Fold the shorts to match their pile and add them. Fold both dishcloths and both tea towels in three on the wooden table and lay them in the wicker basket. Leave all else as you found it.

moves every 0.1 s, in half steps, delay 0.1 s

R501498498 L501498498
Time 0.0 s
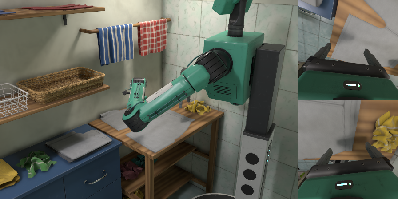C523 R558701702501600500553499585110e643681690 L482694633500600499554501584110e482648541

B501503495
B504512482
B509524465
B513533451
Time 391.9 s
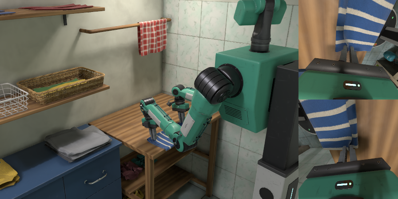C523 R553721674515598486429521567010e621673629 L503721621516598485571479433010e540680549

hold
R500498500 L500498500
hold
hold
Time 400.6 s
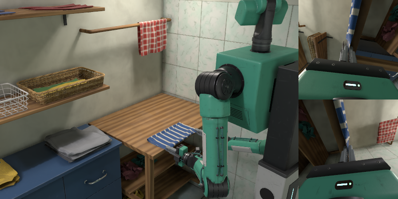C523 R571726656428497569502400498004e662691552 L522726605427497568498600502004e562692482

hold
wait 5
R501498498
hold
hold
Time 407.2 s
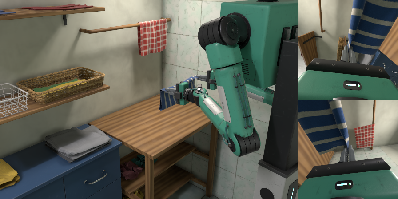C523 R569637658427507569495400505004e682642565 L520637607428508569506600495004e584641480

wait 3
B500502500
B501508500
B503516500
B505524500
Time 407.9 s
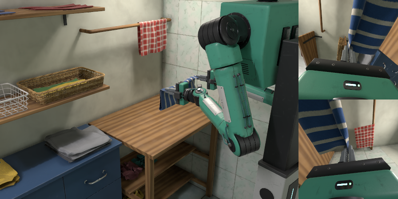C523 R568637657427507568495400505004e679642563 L519637606428508568506600495004e581641478

B506532500
B507539500
B508545500
B509551500
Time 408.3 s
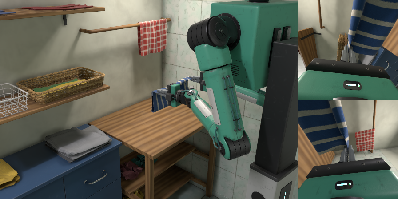C523 R553636650427507568495400505004e663642555 L504637598428508568506600495004e566641470

B510556500
B511560500
B512563500
B512566500
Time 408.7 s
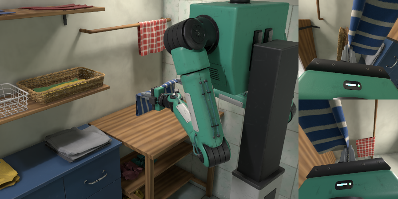C523 R531636638427507568495400505004e640642543 L482637587428508568506600495004e542641458

B512568500
B513569500
B513569500
B512567500
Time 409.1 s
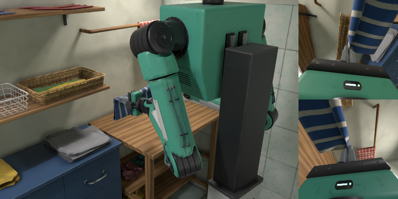C523 R503636623427507569495400505004e613642528 L454637572428508569506600495004e515641444

B512565500
B511562500
B510557500
B510553500
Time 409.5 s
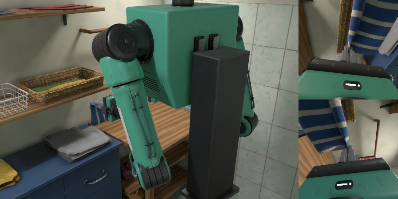C523 R478637610428507569495400505004e588642515 L429638559428508569506600495004e490641431

B509547500
B507541500
B506534500
B505527499
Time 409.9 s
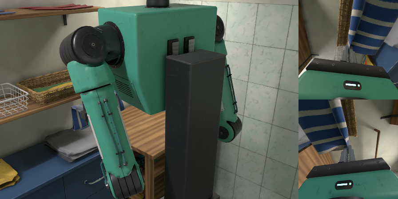C523 R459636600428507569495400504004e572642506 L411638549428508569506600495004e474641422

B504519500
B502511500
hold
hold
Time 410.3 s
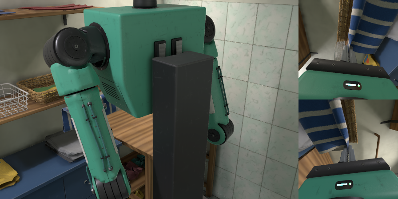C523 R453636597428507569495400504004e567642504 L404638546428508569506600495004e469641419

hold
hold
hold
hold
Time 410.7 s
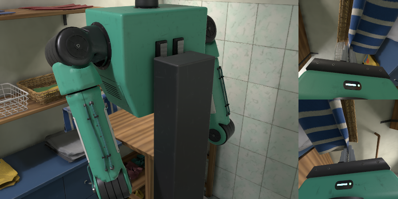C523 R454636598428507569495400505004e567642504 L405637546428508569506600495004e469641420

L500498497
R501498498
hold
hold
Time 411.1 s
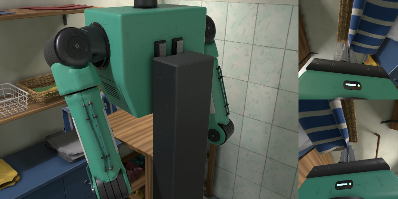C523 R454636597428507569495400505004e567642504 L405637546428508569506600495004e469641420

hold
hold
R497462500498500499500 L497460500498500499500
R493424505497500497500 L493422505
R491416511495500496500 L491412511497500497500
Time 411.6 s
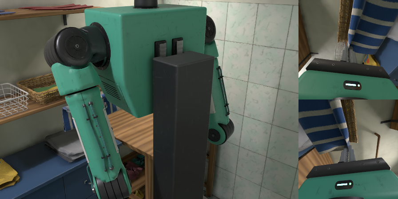C523 R453631598428508569494400505004e567643510 L404631547428509569507600494004e469641422

R489420514 L489418514497500497500
R484424513498500496500 L486422514498500496500
R483426512498500496500 L483426512
R482432513497498497500e466502565 L482430513498500499500
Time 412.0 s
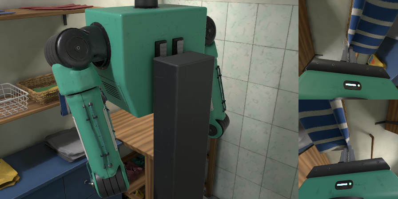C523 R450614601428511569492401508004e564644526 L401614550428512568509599492004e464644432

R480436515497498497500e458500564 L480436515497500497500
R479438519497500495500 L478438518495500496500
R475440521497500495500 L475440521497500495500
R471442523495500496500 L473442524497500495500
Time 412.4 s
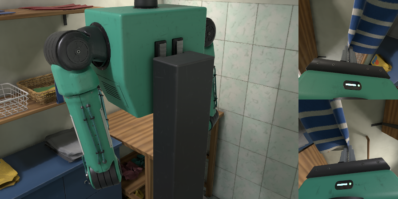C523 R446600606428515568489401510004e554643541 L397600554428515568511599489004e457645447

R469444526495500496500 L469444526497500495500e436496579
R466448526495500493500 L466448526495500493500e416494576
R463456529495500493500 L463456529494500495500e432488574
R463468529497500495500 L463468529495500496500
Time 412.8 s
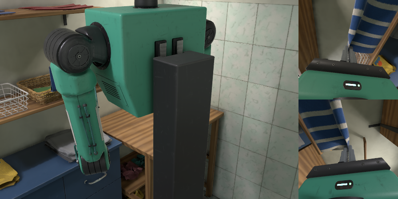C523 R438589613429521567485402514004e540639555 L390589561429521567515598486004e443644464

R466476529495500496500 L466478529497500495500
R466486529495500496500 L466488529497500495500
R464494532497500495500e459484526 L462494531497500495500
R460500534497500495500 L461500533497500495500
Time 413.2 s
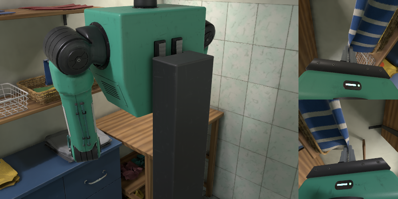C523 R430585620430525566482403518004e530635563 L381585569430525566519597483004e437640475

R460500534 L460502534495500496500
R460502534497500497500 L458502536497500497500
R460502534495500496500 L460500534498500496500
R460500534497500495500 L462500534497500495500
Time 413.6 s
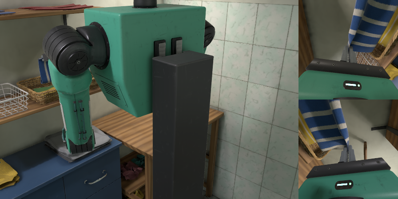C523 R421586629431529566479404520004e523631568 L372586578430529566521596480004e430637482

R461500533497500495500 L462502534495500496500
R464502532497500497500 L464504532497500497500
R465504531497500497500e465480515 L463504529498500496500
R467504528497500495500e466480514 L467504528497502495500
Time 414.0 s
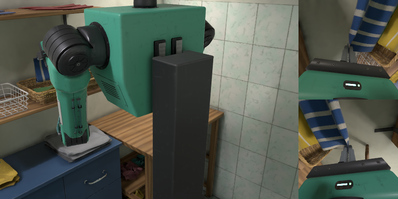C523 R412587637431533565476406523004e515626573 L363587586431533565524594477004e425632488

R469504526497500495500 L469506526495500496500
R470510525495500496500 L471510526495500496500
R473514524497500497500 L473512524
R473514524497500497500 L471514523498500496500
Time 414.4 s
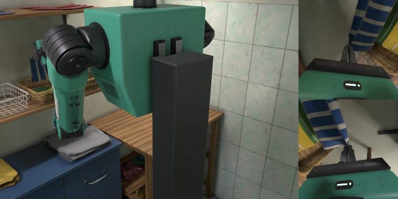C523 R405590644433538564473407526004e510622576 L356589593433537564527593474004e420629492

R474516523497500495500 L472518521497500495500
R474518523497500495500 L475518521495500496500e489484520
R475520521495500496500 L475520521495500496500
R476520520497500497500 L478522521497500495500
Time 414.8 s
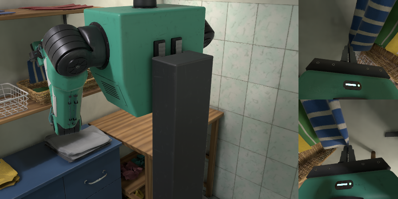C523 R399594650434541563470409529004e505618578 L350594598434541562530591472004e417626496

R479520516498500496500 L481520518
R488512508 L488512508498500499500
L497502500
hold
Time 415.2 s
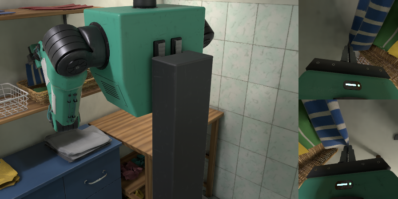C523 R395598654435544562468410530004e503616579 L346598602434544562532590470004e416624497

hold
hold
hold
hold
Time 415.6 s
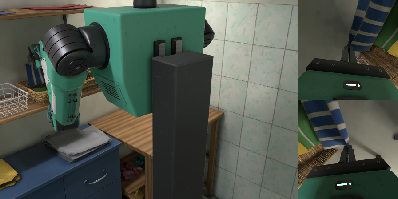C523 R395598653435543562468410530004e503616579 L347598602434544562532590470004e416624497

hold
hold
hold
hold
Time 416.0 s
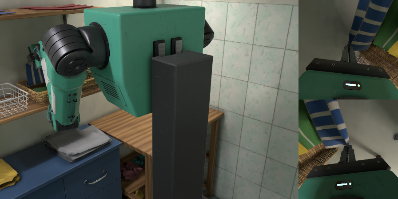C523 R395598653435543562468410530004e503616579 L347598602434544562532590470004e416624497

hold
hold
hold
hold
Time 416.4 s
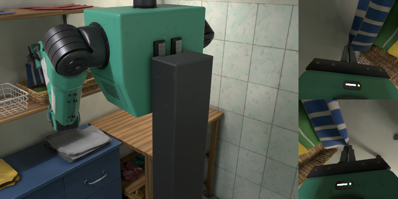C523 R395598653435544562468410530004e503616579 L347598602434544562532590470004e416624497

hold
hold
hold
hold
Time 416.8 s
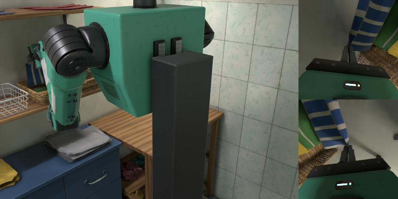C523 R395598653435543562468410530004e503616579 L347598602434544562532590470004e416624497

hold
hold
hold
R498504499497500497500 L498504499497500497500
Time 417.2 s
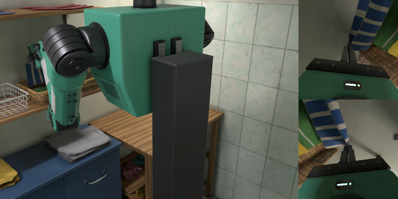C523 R395598653435543562468410530004e503616579 L347598602434544562532590470004e416624497

R497510500495500496500 L496510502495500496500
R497514500495500496500 L496514502497500495500
R497514500495500496500 L498516499497500495500
R498514499495500493500 L501514498495502496500
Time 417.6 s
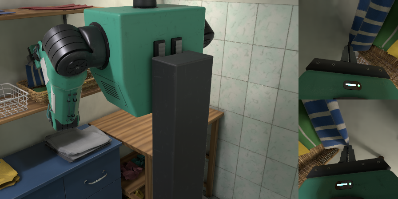C523 R395601654436547561466412533004e502615579 L346601603436547560535588468004e415624498

R501514496495500493500 L503514497495502496500
R505516494493500492500 L504516495493500492500
R506518492492500491500 L506520492490500490500
R510518490492500491500 L512520489490500490500
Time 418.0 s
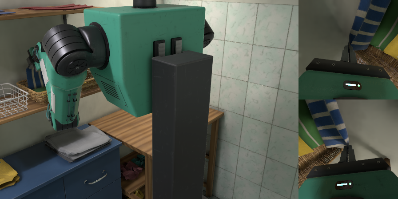C523 R395605653439553558461415537004e502614580 L346604602439553559538585464004e415623498

R514520486490500490500 L515520484490500490500
R519520482490500490500 L518520481490500490500
R521520481490500490500e499504494 L521522481490500490500
R522522479490500490500 L522522479490500490500
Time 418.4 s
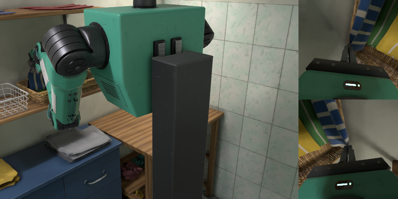C523 R398610651443562554455421542004e503615579 L349610599443562554545579457004e417624498

R520520478490500490500 L522520479490500490500
R519520479490500490500 L521520481490500490500
R519520479490500490500 L518520481492500491500
R518520481490500490500 L518520481492500491500
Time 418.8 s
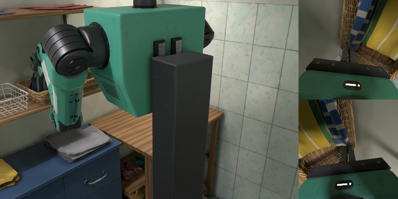C523 R402615647448570549450428548004e504617578 L354615595448570550550572452004e419625497

R517518483492498491500 L517518483492500491500
R517518483492498491500 L517518483492500491500
R518518484492500491500 L517518483490500490500
R517518483492500491500 L515518484490500490500e509498508
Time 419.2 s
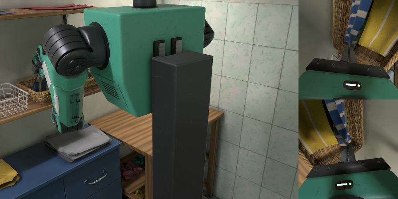C523 R406619643453576544444435552004e505618578 L357619592453576545555565448004e420626497

R515518484492500491500 L515518484492500491500
R515518484492500491500 L517518483492500491500
R517518483492500491500 L517516483492500491500
R517518483492500491500 L517518483492500491500
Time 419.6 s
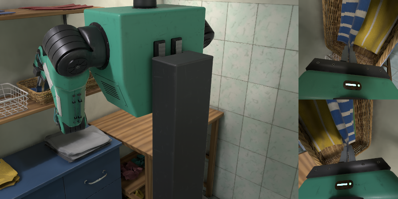C523 R409624640458582539441442556004e506619578 L360624589458582540559558444004e422627497

R517516483492500491500 L517518483492500491500
R517516483490500490500 L517516483492500491500
R515514484492500491500 L515514484491500492500
R509508489494500495500 L510508490494500495500
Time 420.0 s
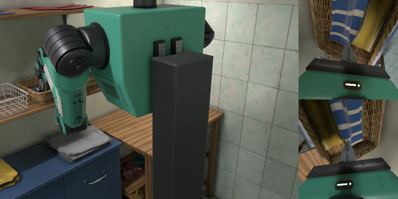C523 R413628637464587534437450560004e506619577 L364628585464587535563550440004e424627497

hold
R501496498500500500500 L500498497
hold
hold
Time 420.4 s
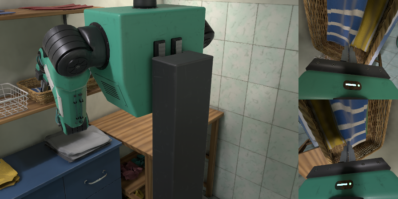C523 R413629636465588532436452560004e506619577 L364629585465588533564548439004e424627497

R500498497
L501498496
R498498496 L501496496
hold
R501498496 L501498496
hold
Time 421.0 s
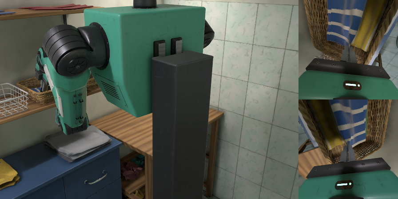C523 R413629636465588532436452560004e506619577 L364628584465588533564548439004e424627497

hold
hold
R508504493 L505504494
R512510489498500499500 L510512490498500499500
R512512489 L514512489
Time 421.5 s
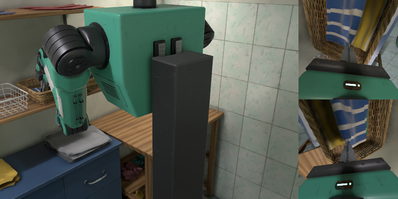C523 R414630635465588532436453561004e507620577 L365630584465588533564548439004e424628496

R510510490500500497500 L512510489500500497500
R509506492 L506506492498500496500
R507502495500502497510 L504502495497500497510
R503500497498502499506 L503500497498500499506
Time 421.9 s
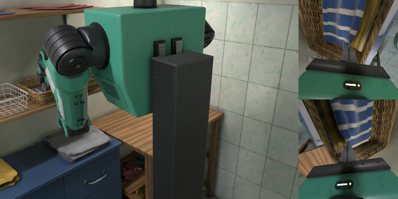C523 R416632634467589532436454561013e509621576 L367632582467589531564546439013e425629495

R500496497498500499507 L501498498500500500507
hold
L500494497
R501496498
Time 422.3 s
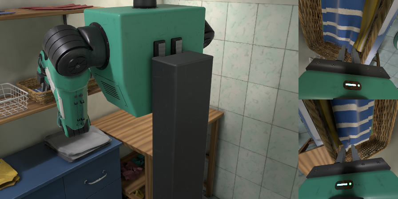C523 R416632634467589531435455561020e508621576 L367632583467589531565545439020e425629495

hold
hold
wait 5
R505496494497500497500 L504496495498500496500
R508494491493500492500 L509494492493500492500
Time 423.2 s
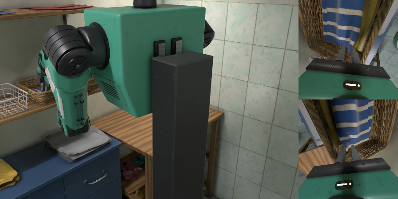C523 R416631634467589531435455562020e508620576 L367631582467589531565545438020e425628495

R508490491492500491500 L509492492492500491500
R506488489492500491500 L508490491492498491500
R506484489492500491500 L508486491492498491500
R508482491492500491503 L509482492492500491503
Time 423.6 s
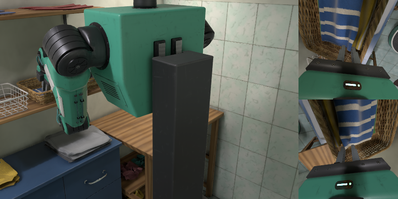C523 R417630632474593526433463564020e505618578 L369630581473593525568537437020e424626499

R509478492495500496503 L509478492
R508470491502500501500e493496499 L508470491502500501500
R508462491505500504500 L508462491
R509456489 L509456489503500503500
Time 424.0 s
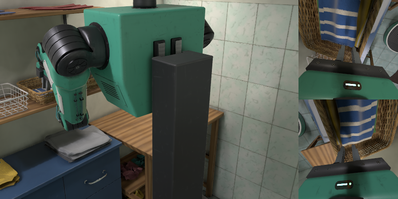C523 R419624631475594524432466565023e504617579 L370625580475594524569534436023e424624500

R509454492503500503500 L508454491503500505500e501490511
R510456490503500505500 L509458489503500505500
R513460487510500510500 L510460488510500510500
R515464484515500517503 L514462483515500517503
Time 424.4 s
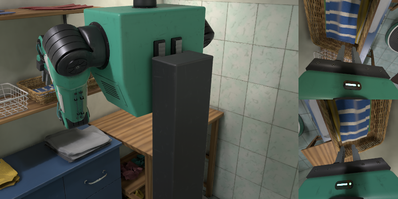C523 R421615629472592527433461564023e506616580 L372615578472592527567539437023e425624501

R519464479519500521500 L519464479518500519500e500524469
R523464478519500521500 L520462478519500521500e486526460
R522464476518500519500 L523466475519500521500e493526461
R522468476516500518500 L522470476517500517500e505522465
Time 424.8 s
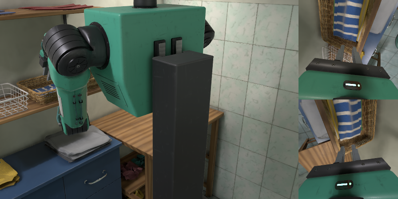C523 R425607625459582539440443557023e514623576 L376607574459582539560557444026e424630493

R515482484511500512500 L514482486510500510500e505512481
L505492494
R500498500 L500500500500500500500
hold
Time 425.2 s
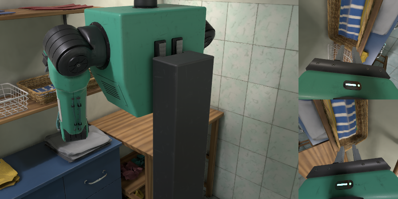C523 R427604623453576544445435553026e517625575 L379604572453577544556564447026e425631490

R500498497 L500498497
hold
hold
hold
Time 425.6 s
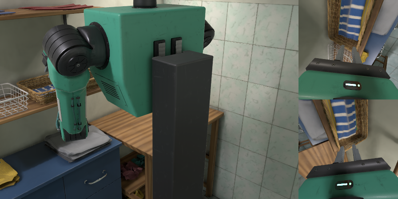C523 R427604623453576544445436553026e517625575 L378604572454577544556564447026e425631490

hold
hold
hold
R500498497
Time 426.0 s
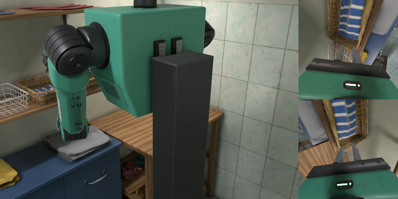C523 R427604623453576544445436553026e517625575 L378604572454577544556564447026e425631490

R500498497
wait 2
R513490484509504508500 L516490490510502510500
R525480472519506518500 L531482481519502518500
R532476464522508520500 L537478476522504520500
